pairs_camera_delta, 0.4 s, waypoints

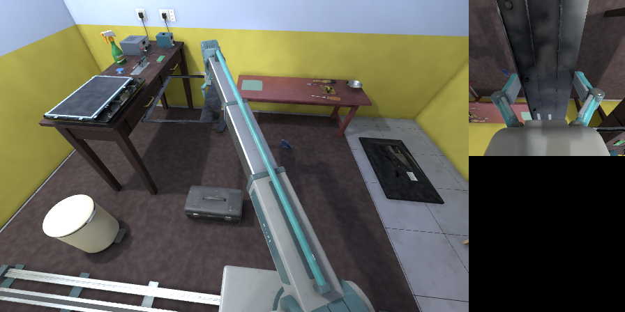R -105 -316 983, 1 66 75, -100 -2 3, 92. Base. Head 6 49. Camera 1375, 0 -66 -75

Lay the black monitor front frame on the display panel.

position x=-95 y=-22 z=+19 rotation rx=+0.3 ry=+1.9 rz=+3.2 grip=-10 | base forward=+0 left=+1 turn_left=+0.0
